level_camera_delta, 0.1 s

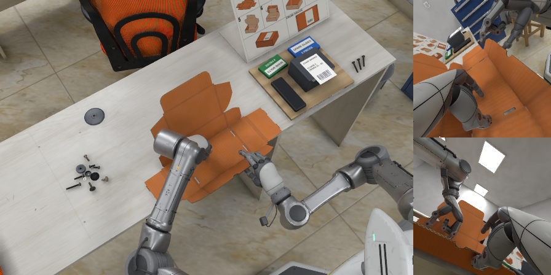R 109 1229 567, -53 49 69, -21 -87 45, 38, tips 12 11 134, 16 83 136, 7 47 80, -11 44 72. L -42 1280 589, -10 99 -7, -76 -12 -64, 30, tips 13 -18 134, 17 -80 135, 7 -47 81, -11 -44 72. Base. Camera 1302, -1 88 47, 100 1 0

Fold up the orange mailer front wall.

R490489514500500500483t502514499i500500500m500500500r500500500 L499511498497500501506t500500500i499487501m500500500r501501500 B500500500
